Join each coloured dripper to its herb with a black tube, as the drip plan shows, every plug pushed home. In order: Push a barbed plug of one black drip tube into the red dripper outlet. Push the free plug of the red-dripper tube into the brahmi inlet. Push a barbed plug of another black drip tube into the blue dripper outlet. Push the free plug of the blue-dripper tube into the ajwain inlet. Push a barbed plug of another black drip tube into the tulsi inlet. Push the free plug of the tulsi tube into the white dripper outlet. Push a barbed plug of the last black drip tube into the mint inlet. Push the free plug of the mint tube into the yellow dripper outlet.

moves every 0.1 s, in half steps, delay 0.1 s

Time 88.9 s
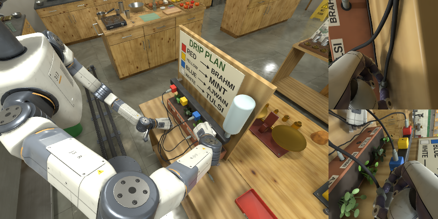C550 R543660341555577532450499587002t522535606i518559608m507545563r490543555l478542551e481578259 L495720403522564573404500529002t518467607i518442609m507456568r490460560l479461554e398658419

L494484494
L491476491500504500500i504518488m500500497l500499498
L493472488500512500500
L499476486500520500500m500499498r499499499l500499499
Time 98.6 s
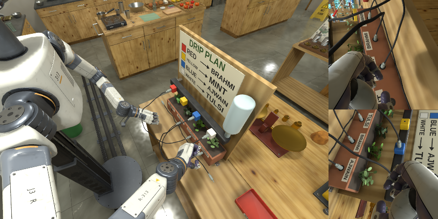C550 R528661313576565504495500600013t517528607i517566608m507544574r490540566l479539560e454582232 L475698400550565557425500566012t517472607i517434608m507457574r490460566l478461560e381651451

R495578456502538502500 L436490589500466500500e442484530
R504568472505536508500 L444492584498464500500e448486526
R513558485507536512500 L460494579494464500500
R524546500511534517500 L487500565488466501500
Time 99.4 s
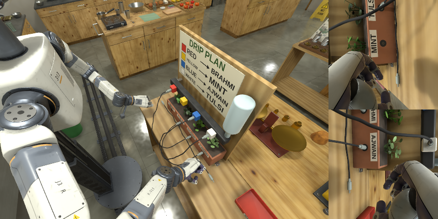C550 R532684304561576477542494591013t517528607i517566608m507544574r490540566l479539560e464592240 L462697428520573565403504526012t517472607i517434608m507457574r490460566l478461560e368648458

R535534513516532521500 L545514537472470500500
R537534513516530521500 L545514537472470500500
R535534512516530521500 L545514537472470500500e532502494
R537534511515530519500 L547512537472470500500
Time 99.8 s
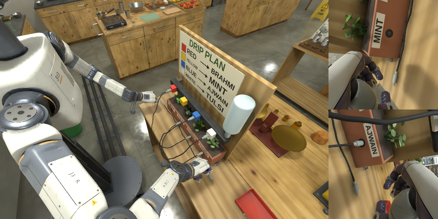C550 R539692307543586475561492579013t517528607i517566608m507544574r490540566l479539560e471595248 L470700435508585553400506504012t517472607i517434608m507457574r490460566l478461560e373649456

R537534511515530519500 L545514537472470500500
R537536511516530521500 L545514537472470498500
R535534512516530521500 L543514537472470498500
R535532510513530519500 L543512537474472500500
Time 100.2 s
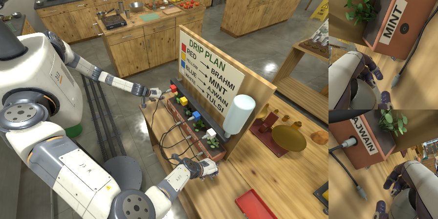C550 R545699309526594478577494564013t517528607i517566608m507544574r490540566l479539560e477598257 L479704442498593536402505482012t517472607i517434608m507457574r490460566l478461560e380650454

R533530510513528517500 L539514535476474500500
R527524508511522513500 L532510528480480499500
R519516507507514510500 L521508519486486499500
R508508503502508506500 L511502509
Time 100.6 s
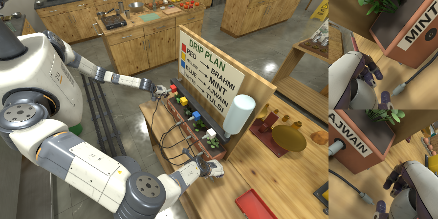C550 R551706311510598483588499548013t517528607i517566608m507544574r490540566l479539560e482600267 L486706448493598519407501464012t517472607i517434608m507457574r490460566l478461560e387650452

R502502500
L498500500500498500500
hold
L500500500500500500500
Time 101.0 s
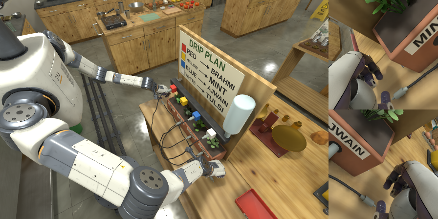C550 R552706312507598484590501545013t517528607i517566608m507544574r490540566l479539560e483600269 L488707449493598516408500461012t517472607i517434608m507457574r490460566l478461560e388650451

R500506500 L500506500500500500500
R500520500 L498520500500498500500
R502536498500502500500 L496536500500496500500
R502552498 L496552500500494500500
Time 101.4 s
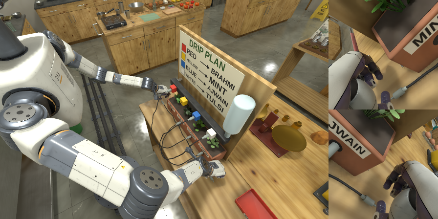C550 R552708311507598484590501545013t517528607i517566608m507544574r490540566l479539560e483601270 L488708449493598516408500461012t517472607i517434608m507457574r490460566l478461560e388650451

R502556500 L498556500500492500500
R500550500500502500500 L498548498e507506485
R500536500 L498536500
R500524500 L500524500
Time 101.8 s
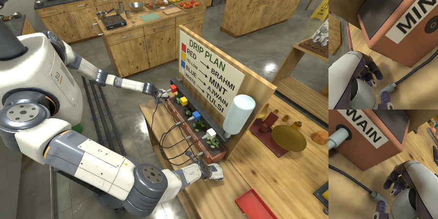C550 R552718311507598484590501543013t517528607i517566608m507544574r490540566l479539560e482610275 L487718449492598515410499457012t517472607i517434608m507457574r490460566l478461560e389652447

R496514498496500496500 L496514496504500502500
R490506495485500491500 L487504491512500505500
R481502491475500488500e493508490 L479500487519500509500
R479500489469500484500e496504496 L477500486523500510500
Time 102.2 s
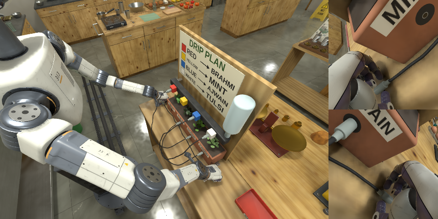C550 R551722311509598480590501543013t517528607i517566608m507544574r490540566l479539560e481613276 L486722449491598519410500457012t517472607i517434608m507457574r490460566l478461560e389653446

R479500489469500484500 L477500486523500512500
R477500492469500484500 L477500486523500512500
R483500493469500486500 L477500488523500510500
R490500499469500486500 L475500488523500510500
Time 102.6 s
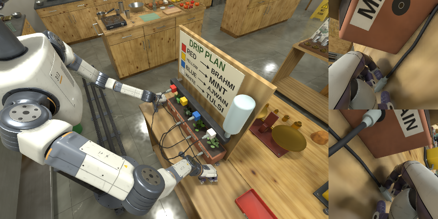C550 R548721308519590460590500543013t517528607i517566608m507544574r490540566l479539560e480615275 L481721447484593533410500457012t517472607i517434608m507457574r490460566l478461560e389654442

R498500500469500486500 L481502489525500512500
R500502502469500484500 L491502493527500514500
R502502504469500484500 L500500498529500516500
R502502504469500486500 L504500498531500516500
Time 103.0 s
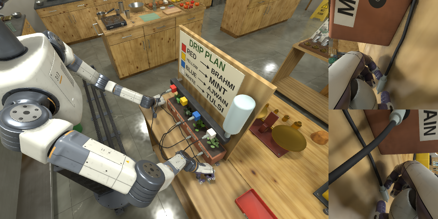C550 R547720307527577443590500543013t517528607i517566608m507544574r490540566l479539560e480618281 L477721445477584549410500457012t517472607i517434608m507457574r490460566l478461560e391655438

R502500502475500488500e501516542 L504502500531500516500
R500502500485500493500 L504502500531500514500
L502500500525500512500
R500500500 L500500500515500507500t501500500
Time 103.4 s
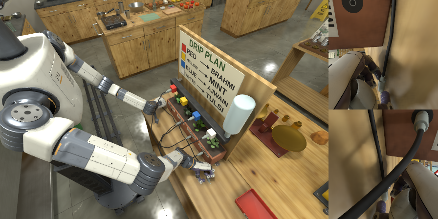C550 R547720307533565431590500543013t517528607i517566608m507544574r490540566l479539560e480622288 L477721446469569565410500457012t517472607i517434608m507457574r490460566l478461560e399655432

hold
hold
hold
hold
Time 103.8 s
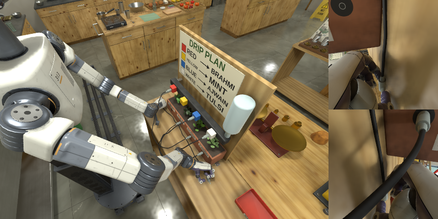C550 R547720307533564431590500543013t517528607i517566608m507544574r490540566l479539560e480622289 L477720446467564569410500457012t517472607i517434608m507457574r490460566l478461560e401655430

hold
L498498500
hold
hold
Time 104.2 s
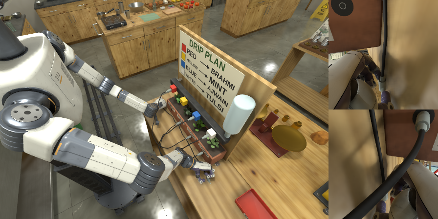C550 R547720307533564431590500543013t517528607i517566608m507544574r490540566l479539560e480622289 L477720446467564569410500457012t518472607i517434608m507457574r490460566l478461560e401655430

hold
Rt500505500i500495500 L500502500t500495500i501505500
R500502500
Ri501495500 L500502500i501505500
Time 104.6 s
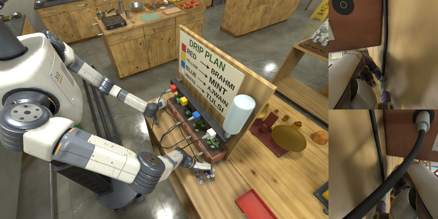C550 R547720307533564431590500543011t517529607i517565608m507544574r490540566l479539560e480622289 L477720446467564569410500456010t518471607i517435608m507457574r490460566l478461560e400655430

Ri501495500 Lt500498500i500505500
Rt501501500i501495500 Li500505500
Rt500502500i500495500 Lt500501499i500501499
Rt500502498i500497498 Lt501496497i501506496m500500499r500500499l501500499
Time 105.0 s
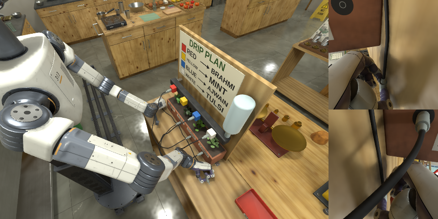C550 R547720307533564431590500543004t517532607i518559608m507544574r490540566l479539560e480622289 L477720446467564569410500457004t517468607i518441609m507457574r490460566l478461560e400655430

Rt501509495i501492495m500500498r500500498l500500498 Lt501488494i502511493m500500497r500500497l501500497
Rt502515491i503486490m500500497r500500497 Lt502486493i503512493
Rt502512494i502489494m500500497l501500497 Lt501491495i501508496m500500497r500500497l501500497
Rt501507496i501493496m500500497r500500497 Lt501494496i499506497m500500497r500500497
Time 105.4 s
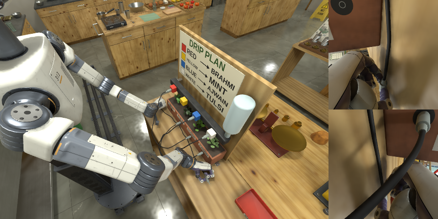C550 R547720307533564431590500543003t517533606i519558607m507544572r490540564l479539558e480622289 L477720446467564569410500456002t518467606i521442607m507457571r490460564l479461557e400655430

Rt501506497i501494497m500500497r500500497l501501497 Lt501493496i497507496m500500497r500500497l501499498
Rt501506496m500500497r500500497 Lt501495497i500506497m500500497r500500497l500500498
R500500500t501507496i501493496m500500497r500500497l500500498 Li501506497m500500497r500500497l500500498
Rt502510495i502491495m500500497l500500498 Lt501496498i501505498
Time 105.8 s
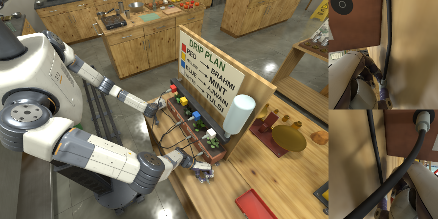C550 R547720307533564431590500543003t517533606i518558607m507544568r491540560l479540555e480622289 L477720446467564569410500456002t518466606i518442607m507457568r490460560l479460554e400655430

Rt501506497i501494497m500500497r499501497l500500498 Lt500499499i500502499m500500501r500500501l500500501
Rm500500497l500501498 Lt500501500i500499500m500500502
Rm500501498 Lt500504501i500497500
Rt501506496m500501498r500501499l500501499 Lt500506501i499495500
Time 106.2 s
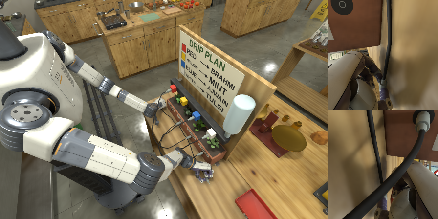C550 R547720307533564431590500543003t517533606i518558607m507544564r490541557l479540552e480622289 L477720446467564569410500457003t517467606i518441607m507457567r490460560l479461554e400655430

Lt500506502i499494500m500500503r500500502l501500502
Lt500505500m500500505l500500502
Rr500502499 Lr500500502
Lt500502499m500500503r500500502l500500502
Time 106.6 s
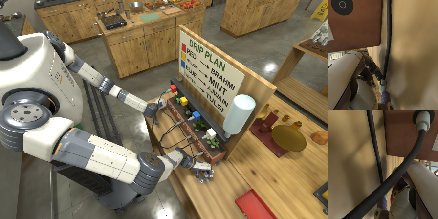C550 R547720307533564431590500543003t517533606i518558607m507545562r490542556l478541551e480622289 L477720446467564569410500457012t517473607i517435607m507457571r491460562l479461556e400655430

Lt500499499r500500502
Lt500498500r500500502l500500502
L502500496t500498500r500500502l500500502
L506498494
Lt500499500
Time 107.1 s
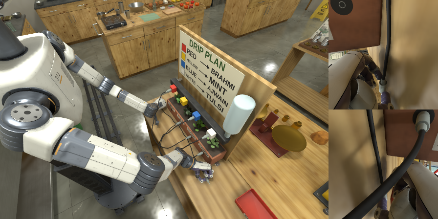C550 R547720307533564431590500543003t517533606i518558607m507545562r490543556l478541551e480622289 L477720446467564569410500456013t517473606i517434608m507457574r491460565l478461559e401655430

hold
hold
L500500500t500495500i500505500
L498502498
Li500505500
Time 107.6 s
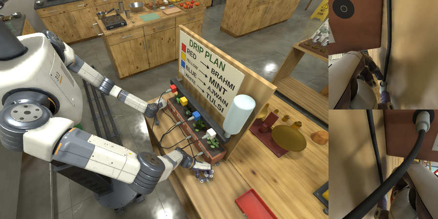C550 R547720307533564431590500543003t517533606i518558607m507545562r490543556l478541551e480622289 L478720445467564569410500457010t517471606i517435608m507457574r491460566l478461559e401655430

Li500505500
Lt500499500i500505500
Lt500498500i500501500
Lt501497498i501504498l500500499
